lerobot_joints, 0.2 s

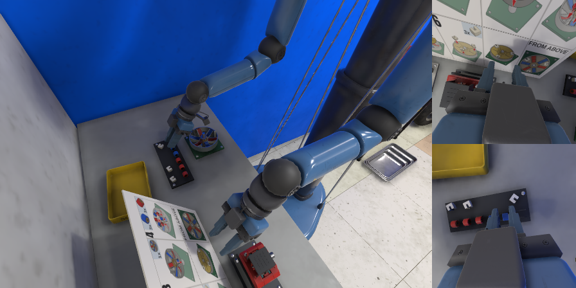R joints -8 7 78 -4 -52 8, 593 -161 54, 55 1 -84, 2 -100 0, 22. L joints 5 3 94 0 -59 0, 591 261 126, 61 6 -79, 9 -100 -1, 40. Torso joints 845. Base. Camera 681 405 681, -29 -58 -76, -90 43 1
{"right_j1.pos": -7.6, "right_j2.pos": 7.1, "right_j3.pos": 78.2, "right_j4.pos": -4.3, "right_j5.pos": -52.3, "right_j6.pos": 8.0, "right_grip.pos": 23, "left_j1.pos": 5.0, "left_j2.pos": 3.0, "left_j3.pos": 94.1, "left_j4.pos": -0.3, "left_j5.pos": -59.1, "left_j6.pos": -0.1, "left_grip.pos": 42, "t1.pos": 845.0, "forward.pos": 0.0, "left.pos": 0.0, "turn_left.pos": 0.0}

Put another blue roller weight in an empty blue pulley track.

{"right_j1.pos": -7.6, "right_j2.pos": 7.7, "right_j3.pos": 75.5, "right_j4.pos": -4.4, "right_j5.pos": -50.4, "right_j6.pos": 8.2, "right_grip.pos": 23, "left_j1.pos": 5.0, "left_j2.pos": 3.0, "left_j3.pos": 94.2, "left_j4.pos": -0.3, "left_j5.pos": -59.1, "left_j6.pos": -0.1, "left_grip.pos": 42, "t1.pos": 845.0, "forward.pos": 0.0, "left.pos": 0.0, "turn_left.pos": 0.0}
